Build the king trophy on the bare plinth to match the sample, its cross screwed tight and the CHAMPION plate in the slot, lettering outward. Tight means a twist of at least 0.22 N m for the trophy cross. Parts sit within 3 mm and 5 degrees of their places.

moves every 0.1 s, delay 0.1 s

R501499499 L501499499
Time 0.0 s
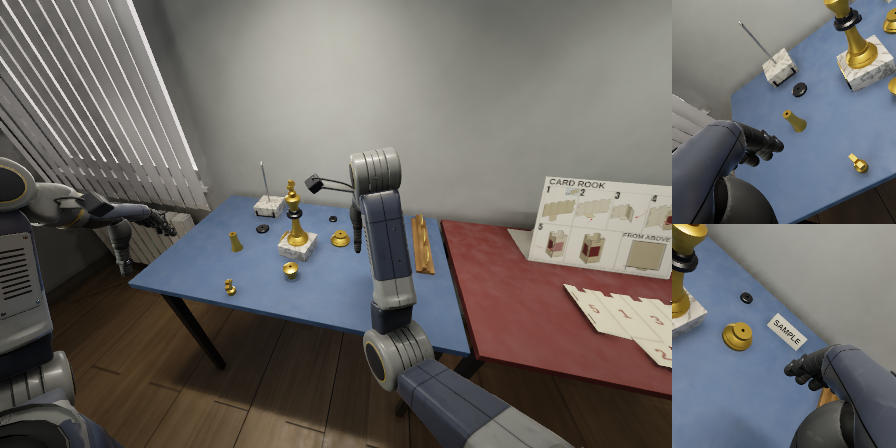C537 R514587356500600500511500599096t515488623i521606624m504606625r487607622l472604602e526600291 L402582334500600500489500401096t515512623i521394624m504394625r487393622l472396602e389597273 E507537

Rm500498500
Ri498500500m500481499r500489501l500498501
Ri496500500m500456485r500458494l502476507
Ri495500500m502445462r502437467l506446496
Rm502460457r503451448l507440468
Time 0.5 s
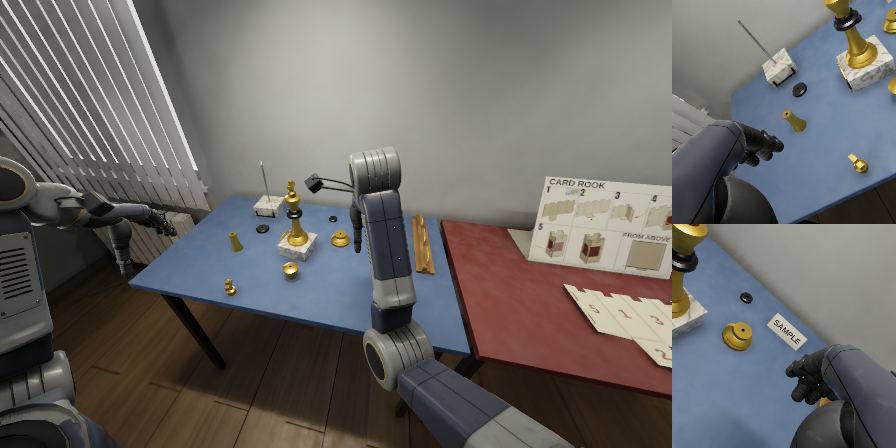C537 R514587356500600500511500599075t515488623i517605624m505552598r489549601l476561605e526600291 L402582334500600500489500401096t515512623i521394624m504394625r487393622l472396602e389597273 E507537

Ri498500500m502484470l505463455
Rm501496488l501490466
Rm500499494l500500486
Rm500500495r500500495l500501494
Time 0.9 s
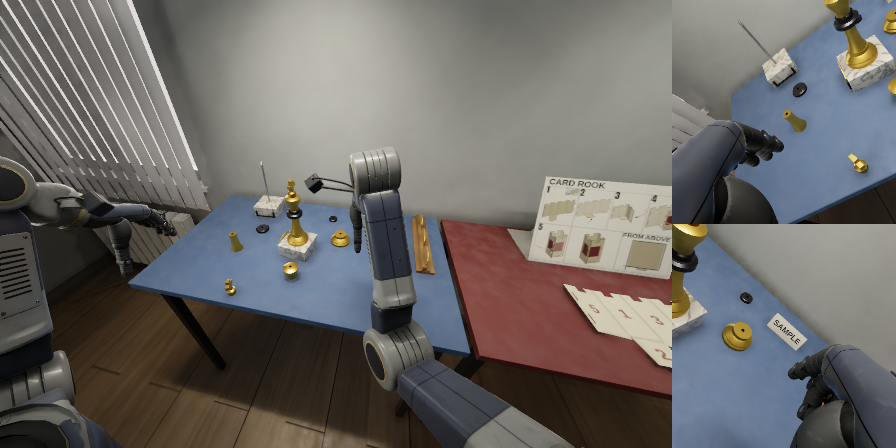C537 R514587356500600500511500599071t515488623i515605624m506543578r490540571l478538563e526600291 L402582334500600500489500401096t515512623i521394624m504394625r487393622l472396602e389597273 E507537

R501498498 L501497498
R501492498e500493500 L501492498e500493500
R501484499e500485500 L501484499e501485500
R501478499e500479500 L501478499e500479501
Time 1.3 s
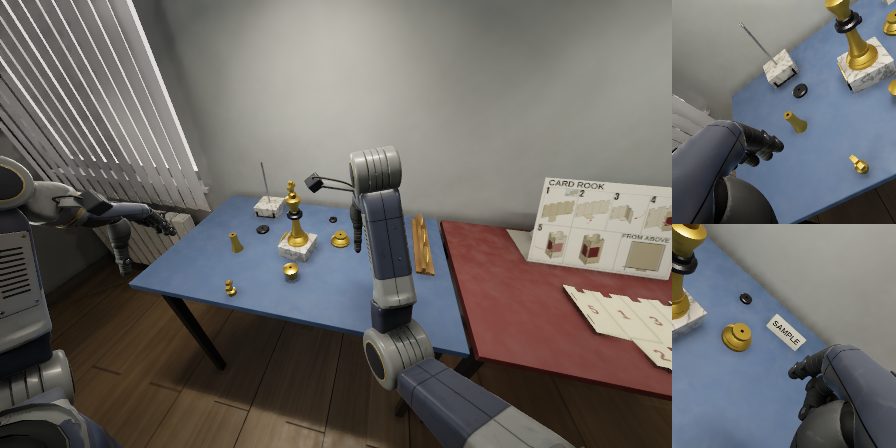C537 R514587356500600500511500599072t515488623i515606624m506544574r490540566l479539560e526600291 L402581334500600500489500401096t515512623i521394624m504394625r487393622l472396602e389597273 E507537

R501474499e499476502 L501474499e499476502
R501476499e500477502 L501476499e499478502
R501480499e500480500 L501479499e500481501
R501482499e500481499 L501480498e501482500
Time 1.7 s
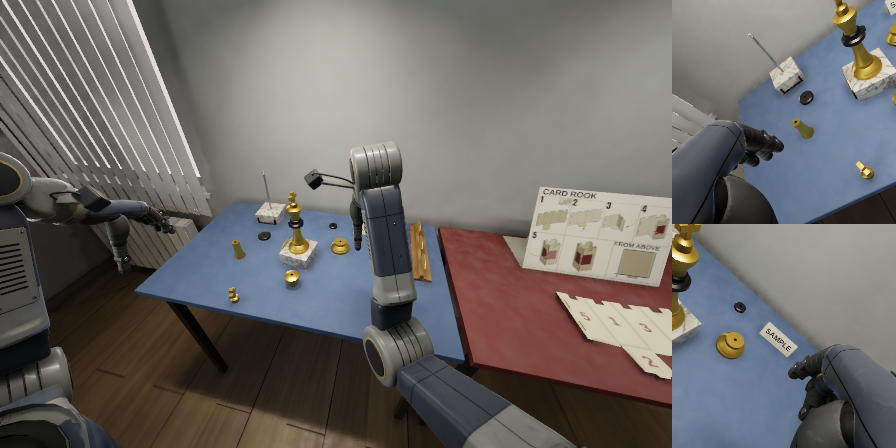C537 R514585356500600500511500599072t515488623i515606624m506544574r490540566l479539560e526600292 L402580334500600500489500401096t515512623i521394624m504394625r487393622l472396602e389597274 E507537

R501479498e500480500 L501479498e500480500
R501479498e500480500 L501480498e500481500
R501479499e500480500 L501480499e500481500
R501481499e500481500 L501480499e501481500
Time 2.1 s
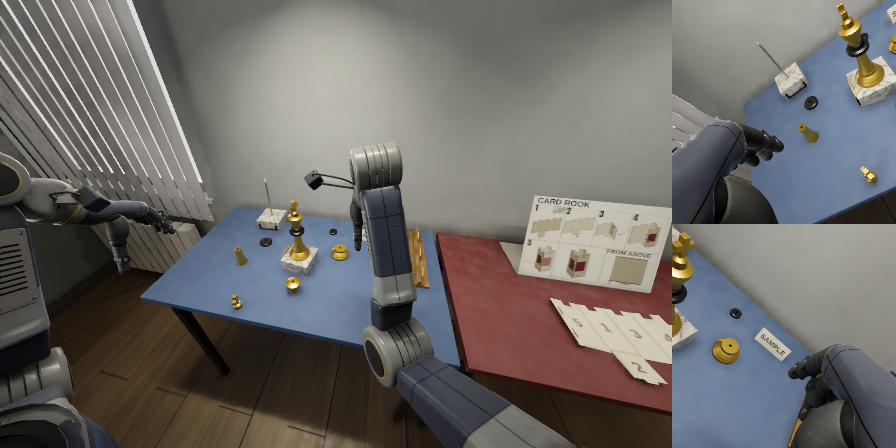C537 R514585356500600500511500599072t515488623i515606624m506544574r490540566l479539560e526599292 L402580334500600500489500401096t515512623i521394624m504394625r487393622l472396602e389596274 E507537

R501481499e500481500 L501480499e501481500
R501482499e501482499 L501482499e501482499
R501487499e501486498 L501486499e502486498
R501494498 L501493498
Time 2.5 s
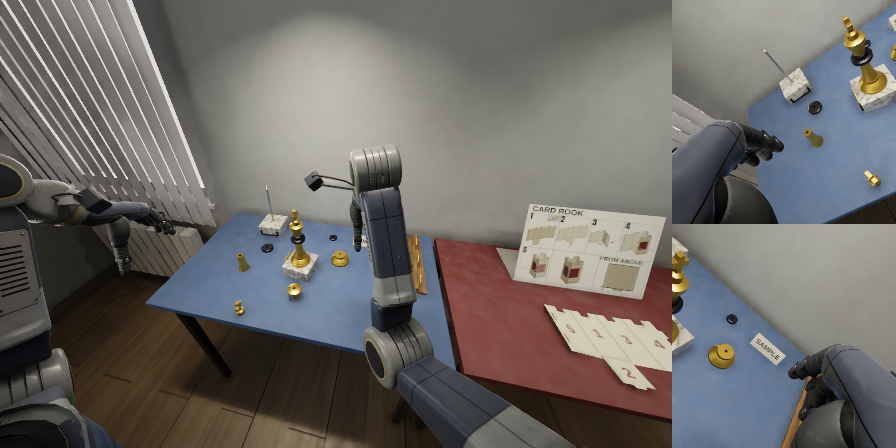C537 R514587356500600500511500599072t515488623i515606624m506544574r490540566l479539560e526600291 L402581334500600500489500401096t515512623i521394624m504394625r487393622l472396602e389597273 E507537

hold
hold
hold
hold
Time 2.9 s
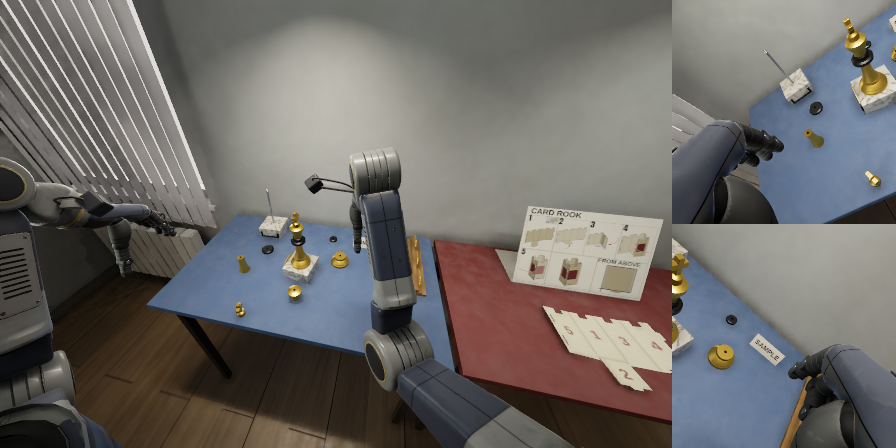C537 R514587356500600500511500599072t515488623i515606624m506544574r490540566l479539560e526600291 L402581334500600500489500401096t515512623i521394624m504394625r487393622l472396602e390597273 E507537

hold
B504501499
B511504498
R501500501 B520508497
B528511496
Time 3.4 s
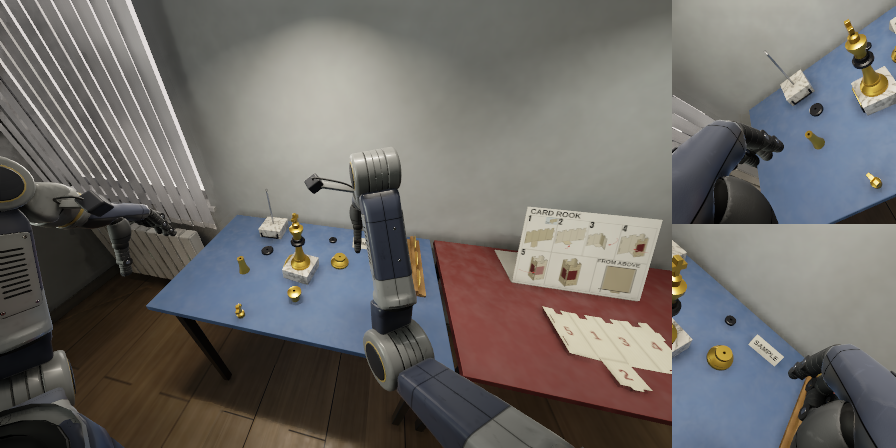C536 R513587357500600500511500599072t515488623i515606624m506544574r490540566l479539560e525600294 L402581334500600500489500401096t515512623i521394624m504394625r487393622l472396602e389597276 E507537

B535514495
B541516495
B546518494
B550519493
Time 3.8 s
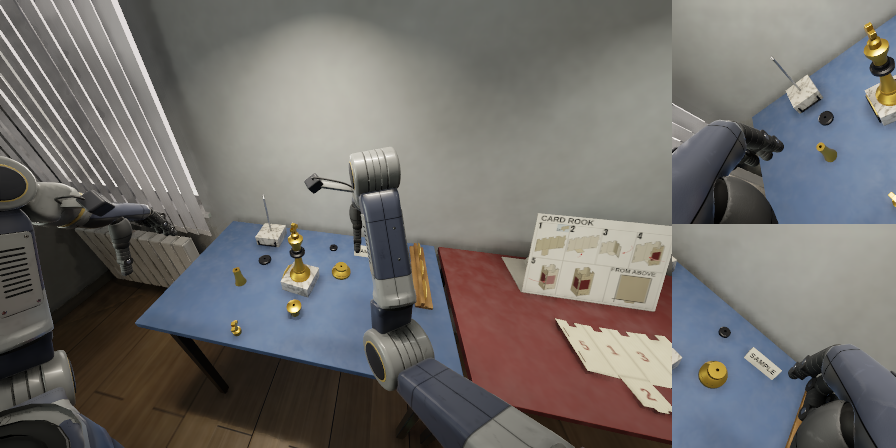C537 R513587356500600500511500599072t515488623i515606624m506544574r490540566l479539560e526600294 L402581334500600500489500401096t515512623i521394624m504394625r487393622l472396602e389597277 E507537

B552520492
B553521492
B554521492
B552520492
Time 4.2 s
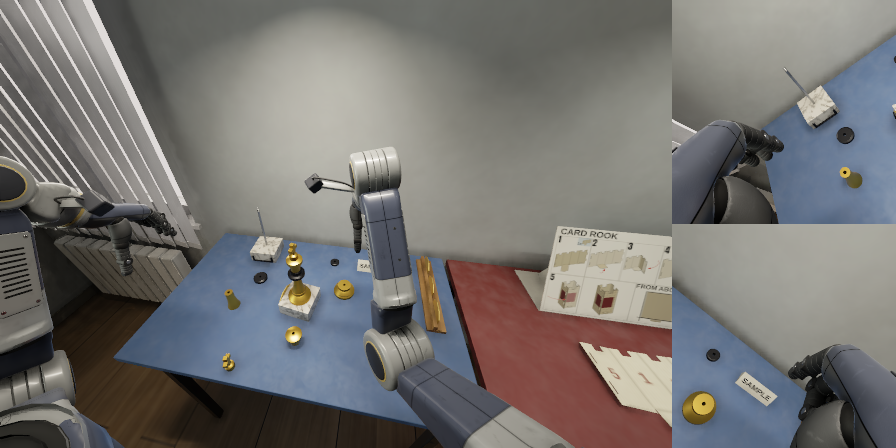C537 R514587356500600500511500599072t515488623i515606624m506544574r490540566l479539560e526600294 L402581334500600500489500401096t515512623i521394624m504394625r487393622l472396602e389597277 E507537

B549519493
B545517494
B539515494
B532513495
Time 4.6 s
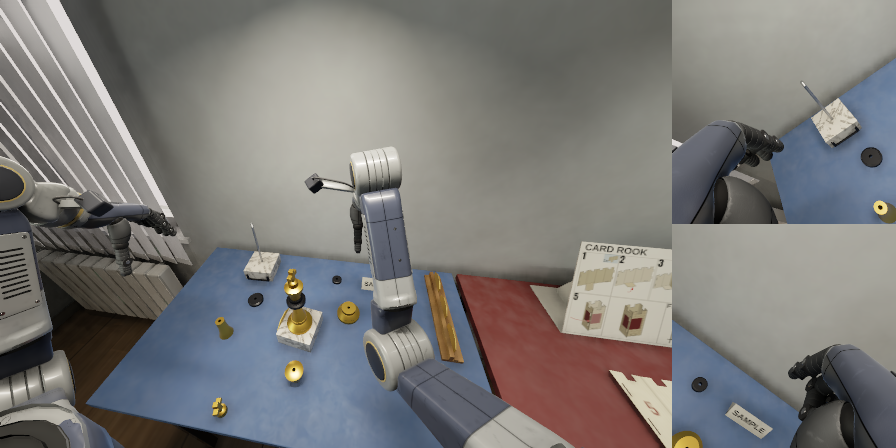C537 R514587355500600500511500599072t515488623i515606624m506544574r490540566l479539560e526600292 L402581333500600500489500401096t515512623i521394624m504394625r487393622l472396602e389597274 E507537

B526510496
B518507498
B509504499
hold
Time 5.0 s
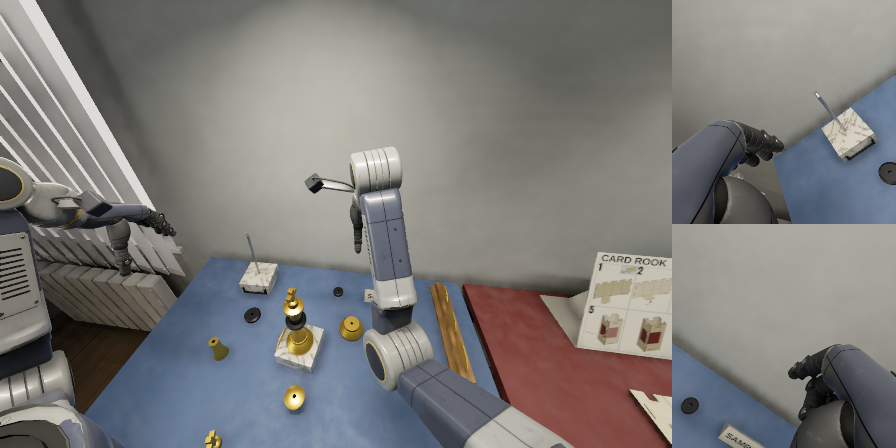C537 R514587355500600500511500599072t515488623i515606624m506544574r490540566l479539560e527600290 L402581333500600499489499401096t515512623i521394624m504394625r487393622l472396602e390597272 E507537

hold
hold
hold
hold
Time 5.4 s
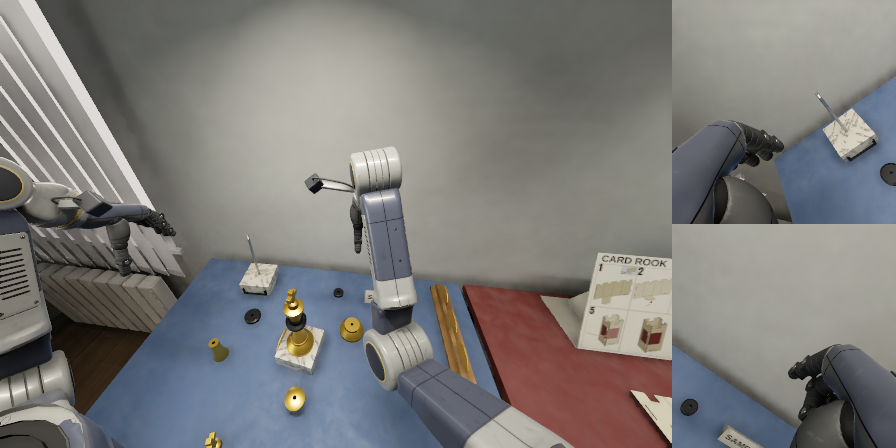C537 R514587356500600500511500599072t515488623i515606624m506544574r490540566l479539560e526600292 L402581334500600500489500401096t515512623i521394624m504394625r487393622l472396602e389597274 E507537

hold
hold
hold
E501502
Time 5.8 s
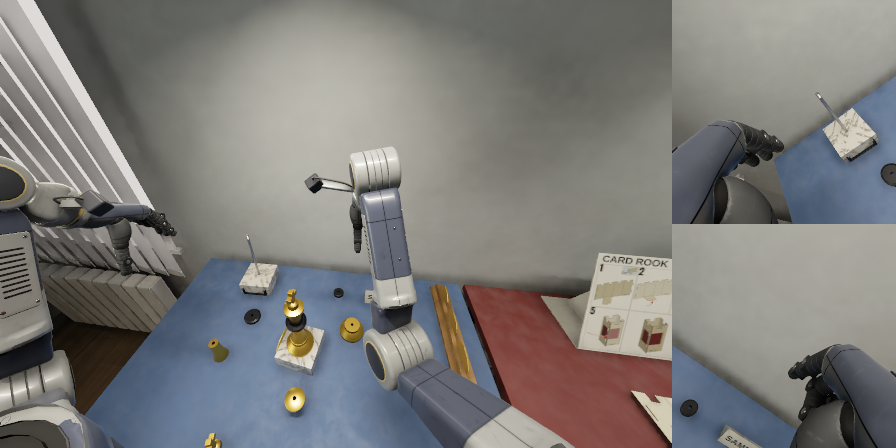C537 R514587356500600500511500599072t515488623i515606624m506544574r490540566l479539560e526600291 L402581334500600500489500401096t515512623i521394624m504394625r487393622l472396602e390597273 E507537

L501499499 E509517
E522542
E533562
E534563
